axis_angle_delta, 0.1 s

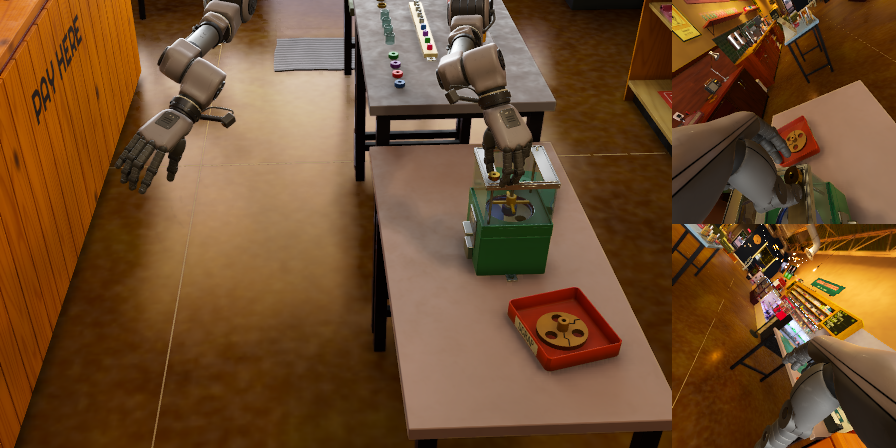R 685 -275 285, 31 -29 -90, 92 -15 37, 96, tips 15 -12 123, 26 105 124, 5 106 125, -16 106 122, -40 102 103. L 478 378 257, 0 0 -100, -78 -63 0, 37, tips 16 -19 125, 23 -71 125, 5 -71 125, -11 -40 66, -27 -37 59. Base. Camera 1970 385 1179, -79 -18 -58, -22 98 -1

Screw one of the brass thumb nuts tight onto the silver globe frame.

right position: 0.0 0.1 0.0; thumb: 0.0 0.0 0.0
left position: 0.5 1.6 0.0; gripper: 2.3; thumb: 0.0 -0.3 0.0; index: 0.0 0.0 0.0; middle: 0.0 -0.1 0.0; ring: 0.0 0.0 0.0; little: 0.0 0.0 0.0
base: 0.0 0.0 0.0
